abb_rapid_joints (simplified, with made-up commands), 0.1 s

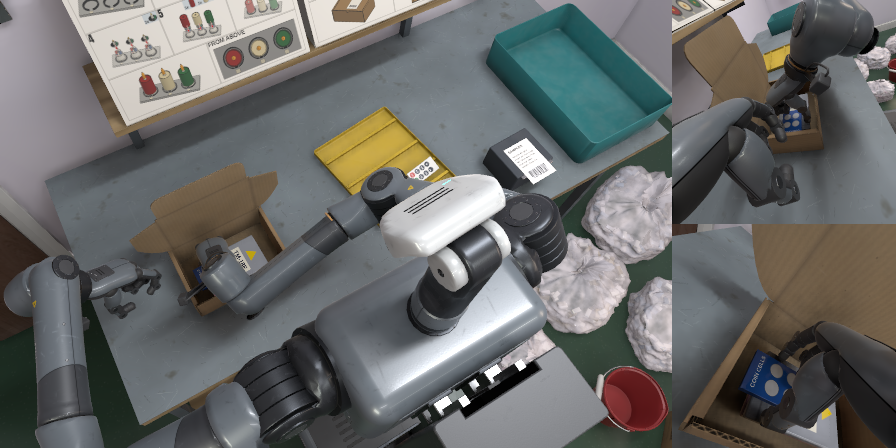R joints 61 -4 -91 76 22 -85 109, 456 217 40, 1 0 -100, 100 -9 1, 45, tips 17 3 123, 27 86 125, 6 44 74, -13 41 66. L joints -4 74 1 106 112 -80 -51, 419 371 150, -23 -11 -97, -40 92 -1, 16, tips 17 -23 107, 26 -69 109, 6 -44 74, -13 -40 67. Torso joints 657. Base. Camera -56 227 1189, 37 -24 -90, -50 -87 3
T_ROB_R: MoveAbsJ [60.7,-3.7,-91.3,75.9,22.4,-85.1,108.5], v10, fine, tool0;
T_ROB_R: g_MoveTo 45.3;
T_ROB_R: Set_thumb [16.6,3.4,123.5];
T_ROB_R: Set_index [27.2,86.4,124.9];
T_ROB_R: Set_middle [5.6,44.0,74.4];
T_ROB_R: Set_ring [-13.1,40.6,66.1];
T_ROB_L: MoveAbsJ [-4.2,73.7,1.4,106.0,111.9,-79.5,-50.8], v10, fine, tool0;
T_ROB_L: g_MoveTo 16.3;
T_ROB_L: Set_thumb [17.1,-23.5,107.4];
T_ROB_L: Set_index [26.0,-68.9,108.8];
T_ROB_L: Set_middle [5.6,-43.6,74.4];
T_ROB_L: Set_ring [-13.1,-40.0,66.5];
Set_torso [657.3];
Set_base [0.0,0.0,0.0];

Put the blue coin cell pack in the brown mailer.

T_ROB_R: MoveAbsJ [60.7,-3.7,-91.4,75.7,22.5,-85.0,108.5], v10, fine, tool0;
T_ROB_R: g_MoveTo 35.8;
T_ROB_R: Set_thumb [16.7,9.5,123.5];
T_ROB_R: Set_index [26.2,78.7,124.9];
T_ROB_R: Set_middle [5.6,43.9,71.4];
T_ROB_R: Set_ring [-13.1,40.6,63.2];
T_ROB_L: MoveAbsJ [-4.0,73.7,1.3,105.8,111.9,-79.6,-50.8], v10, fine, tool0;
T_ROB_L: Set_index [25.3,-68.2,108.2];
T_ROB_L: Set_middle [5.6,-43.1,74.4];
T_ROB_L: Set_ring [-13.2,-39.9,66.6];
